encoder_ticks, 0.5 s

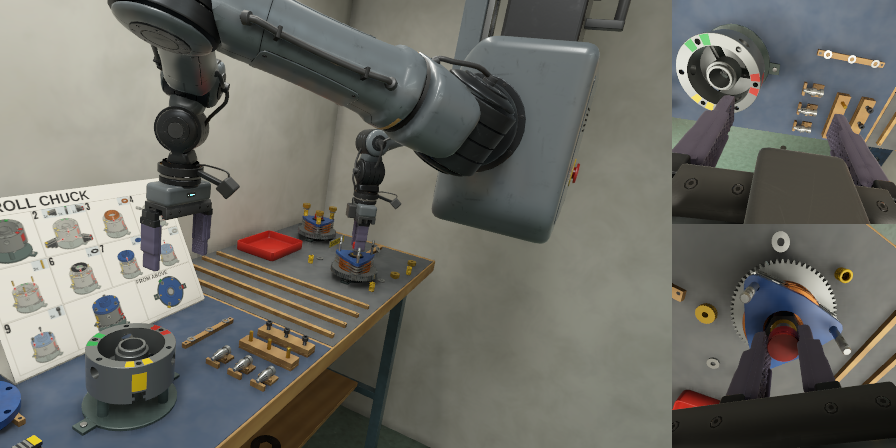R joints 91 63 -112 114 -70 -8 99, 398 -337 959, 0 0 -100, -64 76 0, 29. L joints 116 51 -123 113 -72 10 149, 447 293 1074, 0 0 -100, 0 -100 0, 94. Torso joints 591. Base. Camera -107 831 1376, 43 -86 -28, -87 -48 14
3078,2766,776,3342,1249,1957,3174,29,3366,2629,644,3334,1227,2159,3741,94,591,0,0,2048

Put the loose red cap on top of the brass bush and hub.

3058,2759,772,3328,1268,1946,3166,19,3366,2629,644,3334,1227,2159,3741,94,591,0,0,2048
